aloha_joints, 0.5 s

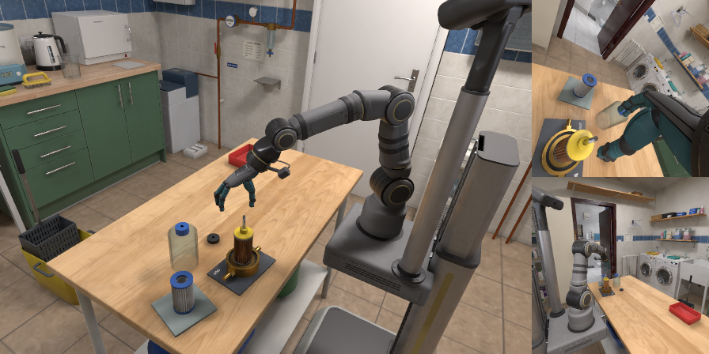R joints -40 7 9 99 -6 36 8, 373 368 1043, 1 0 -100, 71 71 1, 65, tips 13 0 105, 18 78 106, 3 78 105. Torso joints 510. Base. Camera -34 975 1558, 41 -76 -50, -86 -50 6
[-0.701, 0.131, 0.164, 1.729, -0.112, 0.632, 0.135, 0.81, 0.013, 0.000, 0.105, 0.018, 0.078, 0.106, 0.003, 0.078, 0.105, 0.510, 0.000, 0.000, 0.000]

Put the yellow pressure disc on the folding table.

[-0.710, 0.073, 0.170, 1.834, -0.121, 0.596, 0.174, 0.80, 0.013, 0.001, 0.105, 0.018, 0.078, 0.106, 0.003, 0.078, 0.105, 0.510, 0.000, 0.000, 0.000]
